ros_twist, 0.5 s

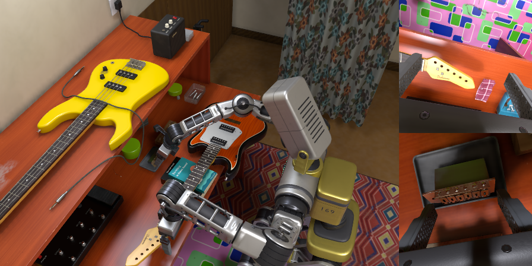R 646 -30 45, 40 -2 -91, -7 -100 -1, 80. L 341 416 321, 0 0 -100, 0 100 0, 110. Base. Camera 28 902 1368, 29 -62 -73, -92 -39 -3

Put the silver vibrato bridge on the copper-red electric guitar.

right_twist: {linear: {x: 0.007, y: 0.001, z: -0.017}, angular: {x: 0.00, y: 0.00, z: 0.00}}
right_gripper: {position: 0.080}
left_twist: {linear: {x: 0.000, y: 0.000, z: 0.000}, angular: {x: 0.00, y: 0.00, z: 0.00}}
left_gripper: {position: 0.110}
cmd_vel: {linear: {x: 0.000, y: 0.000}, angular: {z: 0.000}}
